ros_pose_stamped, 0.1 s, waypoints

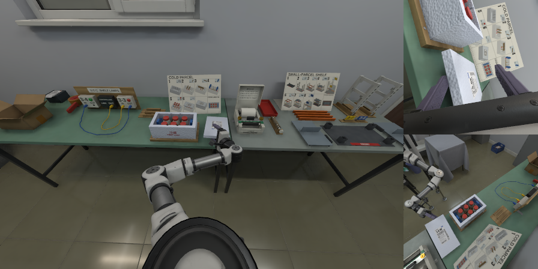R 837 -90 107, 90 36 -24, 29 -9 95, 86. Base. Camera 252 -2 660, 72 -2 -70, -3 -100 0
pose: {position: {x: 0.8369, y: -0.0895, z: 0.1070}, orientation: {x: 0.502, y: 0.605, z: 0.543, w: 0.295}}
gripper: {position: 0.0862}
base: {forward: 0.0000, left: 0.0000, turn_left: 0.000}

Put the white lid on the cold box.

pose: {position: {x: 0.8367, y: -0.0854, z: 0.1096}, orientation: {x: 0.472, y: 0.628, z: 0.536, w: 0.309}}
gripper: {position: 0.0390}
base: {forward: -0.0005, left: -0.0003, turn_left: 0.000}
